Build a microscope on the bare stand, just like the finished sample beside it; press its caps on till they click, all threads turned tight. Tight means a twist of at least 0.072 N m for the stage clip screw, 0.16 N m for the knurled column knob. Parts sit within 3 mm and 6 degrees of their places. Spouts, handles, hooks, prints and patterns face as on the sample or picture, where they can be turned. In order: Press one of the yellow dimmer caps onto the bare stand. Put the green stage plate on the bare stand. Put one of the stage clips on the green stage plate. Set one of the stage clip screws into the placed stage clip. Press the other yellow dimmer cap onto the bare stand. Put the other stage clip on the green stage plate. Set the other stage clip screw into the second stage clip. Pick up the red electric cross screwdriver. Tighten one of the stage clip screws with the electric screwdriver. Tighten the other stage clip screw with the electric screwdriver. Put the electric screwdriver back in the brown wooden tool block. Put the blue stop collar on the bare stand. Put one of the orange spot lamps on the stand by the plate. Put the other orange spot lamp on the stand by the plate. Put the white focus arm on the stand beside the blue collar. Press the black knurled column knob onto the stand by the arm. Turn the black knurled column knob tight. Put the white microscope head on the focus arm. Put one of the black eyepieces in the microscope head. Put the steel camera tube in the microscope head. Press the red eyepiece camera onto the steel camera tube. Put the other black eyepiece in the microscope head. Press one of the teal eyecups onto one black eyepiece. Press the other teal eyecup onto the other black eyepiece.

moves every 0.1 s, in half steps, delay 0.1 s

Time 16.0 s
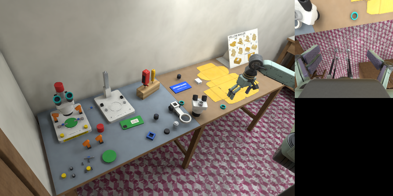C543 R654697476500600500593500536120e731661436

hold
R492500492500502500500
R483498477500508500460
R468504457500518500460
R453512440500528500460
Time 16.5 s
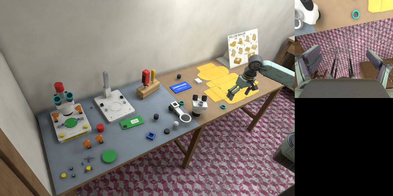C543 R651697472500600500595500532114e731660436

R443520427500534500460e479500515
R440526419500536500460e475508523
R438528419498538502460e469516531
R437526421498538502460e461506528
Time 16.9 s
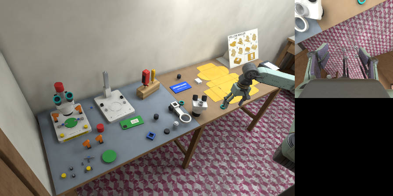C543 R640702457500600501600499508080e727659438

R438526419498538500462e452510534
R436526417500540500500e442516539
R438526419500540500500e436508535
R437524421500538502500e430506533
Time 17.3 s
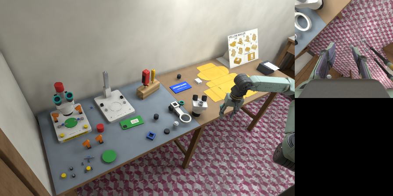C543 R627707440501600501598500481043e717661445

R438522419498538502500e424510533
R441520423498536502500e418518532
R451516438498528500500e429508521
R464512454e448496510
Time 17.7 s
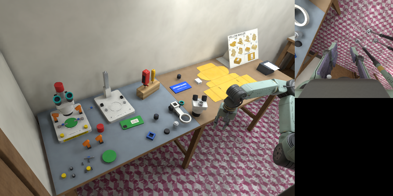C543 R614712424500600500590500456037e701662452

R479506473500506502500e474494503
R492502490500502502500e492498502
hold
R500500500
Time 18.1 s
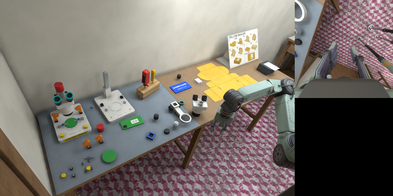C543 R611713419500600500588500452037e694661453

hold
B501501500
B504504501
B509509503
B514514504
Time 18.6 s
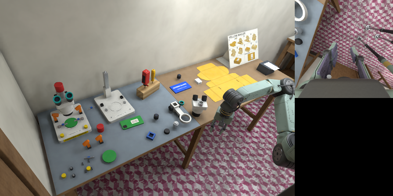C543 R609713419500600500588500453037e693661453

B519519505
B524524507
B528528508
B530531509
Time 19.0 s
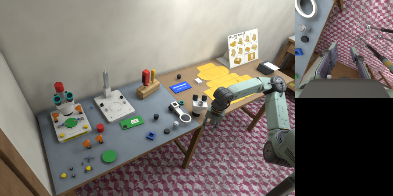C543 R597713423500600500589500454037e682661457

B534535510
B537537511
B540540511
B542543512
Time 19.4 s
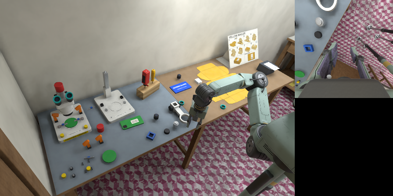C543 R575713428500600500590500457037e660661464

B543544512
B544546513
B545546513
B545546513
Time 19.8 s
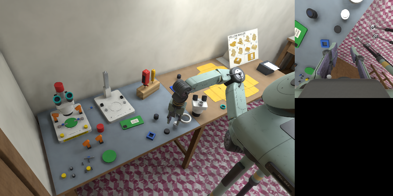C543 R547713433500600500592500460037e631661473

B545546513
B544545513
B543544513
B542542512
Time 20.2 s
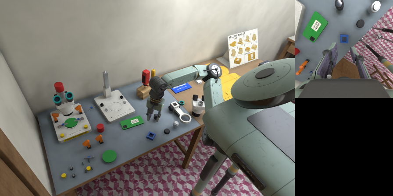C543 R515713438500600500593500464037e593661482

B539540511
B536537510
B533534510
B530531509
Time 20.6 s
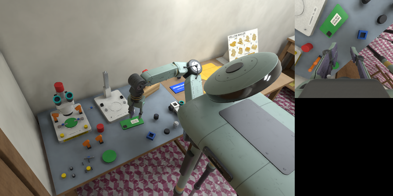C543 R491713441500600500594500467037e568661487

B527527508
B523522506
B519518505
B514514504
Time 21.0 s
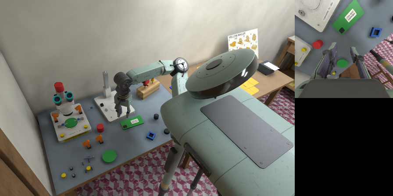C543 R477713442500600500595500468037e555661490

B508509503
B504504502
hold
hold
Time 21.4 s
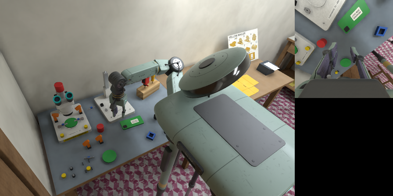C543 R472713442500600500595500469037e548661491

hold
R500500500
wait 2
R491500484500504500500e478508503
R482500465500508500500e454516504
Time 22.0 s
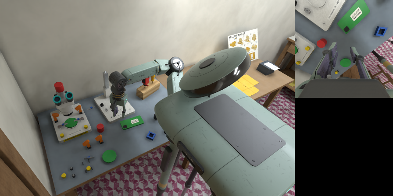C543 R473713442500600500595500469037e548661491

R468502445500518500500e432506497
R459506428500526500500e410506490
R452506414500532500500e399498479
R450508408500536500500e391506473
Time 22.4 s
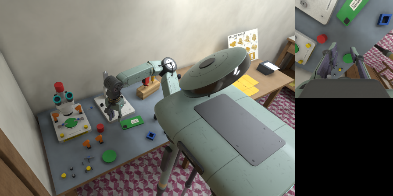C543 R466714430500600500590500456037e529663489

R450508408500536500500e394502463
R450510408500536502500e396512461
R448510408500536502500e402504452
R450512410498534502500e406510448
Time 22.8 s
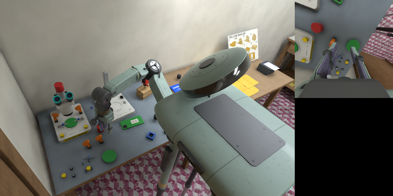C543 R456715413500600501577500437037e512664482

R450516410498534502500e409516442
R452522412500536500500e417510438
R452530412500536500500
R454538416500536502500
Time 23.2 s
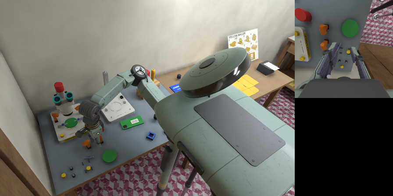C543 R445719391501600501556500417037e489665466

R463552432498532502500
R472562451498528502500
R485556475500518502500
R492542490
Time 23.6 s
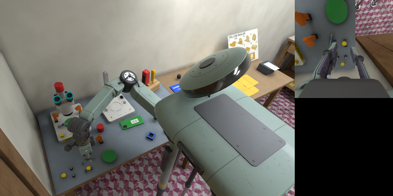C543 R438729379501600500539500408037e482667458

R498522498
hold
hold
hold
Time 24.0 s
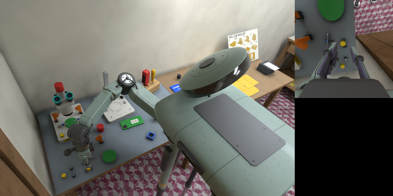C543 R437735378500600501536501407037e480669457

R498516502
R494532502
R494546502
R494550502
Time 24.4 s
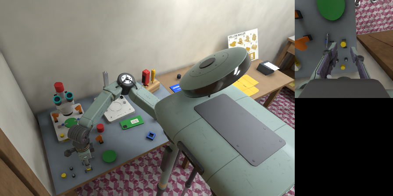C543 R437739378500600501536500407037e479671457

R496552502
R498544500
R500534500498500500500
R500524500498500500463
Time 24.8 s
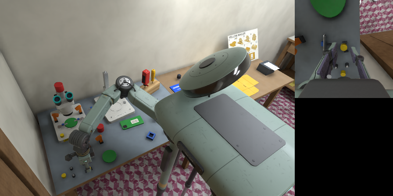C543 R436748378500600501536500407037e478675457

R500512500
R500506500
hold
hold
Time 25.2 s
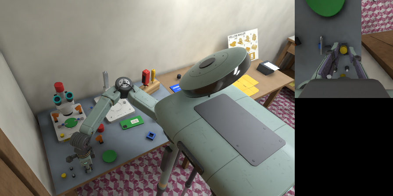C543 R436751378500600500536500407022e478677457

hold
hold
hold
R500502500
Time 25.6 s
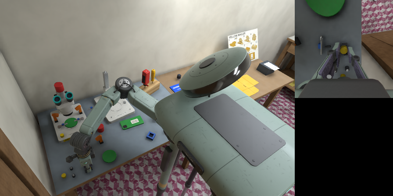C543 R436751378500600500536500407020e478677458

hold
hold
R500484502
R504464506
R513442521500496500500
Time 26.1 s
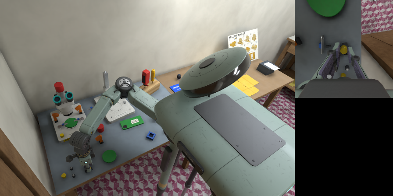C543 R436749378500600500536500407020e478677458

R524432537500494500500
R533430560500492500500
R539442576500492500500
R540454588500492498500
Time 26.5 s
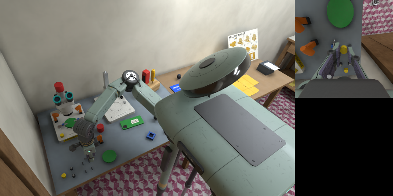C543 R441736388499600499540500408020e485670464

R540462594502492498500e575496563
R536470596502492498500
R534478600500492498500
R529484603500492498500
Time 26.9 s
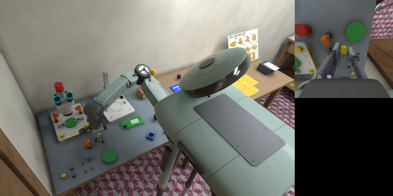C543 R450728410500600499546500411020e506669481

R525488605500492498500
R521492607502492498500
R517498605502492500500
R513504605502492500500
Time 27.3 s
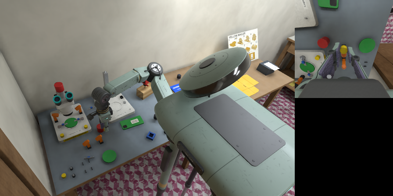C543 R454726429500600499550499413020e519671489

R509510609500492500500
R507518606500492498500
R505526602502492500500
R504540590502492500500
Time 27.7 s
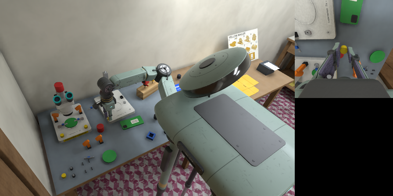C543 R456728451501600499555499417020e533676494

R505550574502494500500
R502548546
R499538520
R500522506500498500500
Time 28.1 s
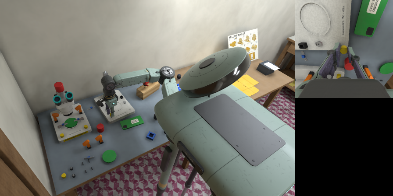C543 R457738464501600500558499419020e540683497

hold
R500500500500500500500
hold
R500500498
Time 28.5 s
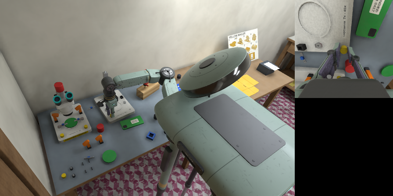C543 R457740465501600500559499419020e540684497

R500506498
R500510498
R500512498
R500512500
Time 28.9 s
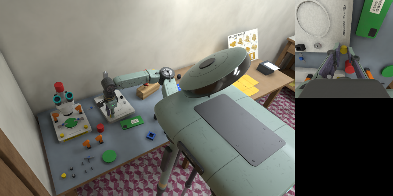C543 R457741464501600500559499419020e540685497

R500512500
R500512500
R500512498
R502512500
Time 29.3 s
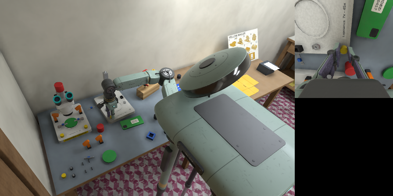C543 R457743464501600500559499419020e540686497

R502518500
R500522500
R500526500
R500502502500500500500
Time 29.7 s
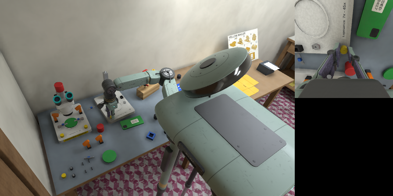C543 R457743464500600500559500419020e541686497

R500500502
hold
hold
hold
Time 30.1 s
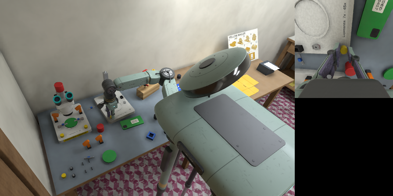C543 R457743464500600500559501419020e541686497

hold
R500500500498500498500
R502500498
R502504498
R500506500
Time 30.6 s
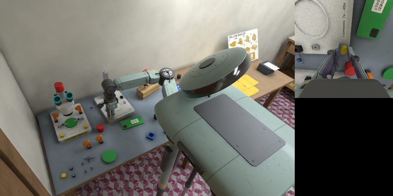C543 R457743464501600500559499419020e540686497

R500508500
hold
R500506500
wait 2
R498506502
R500506502
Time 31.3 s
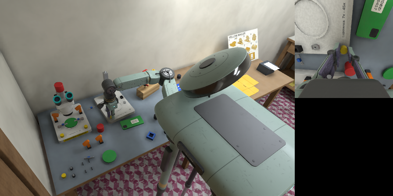C543 R457743464501600500559499419020e540686497

R502506502
hold
R502506500
R502506498
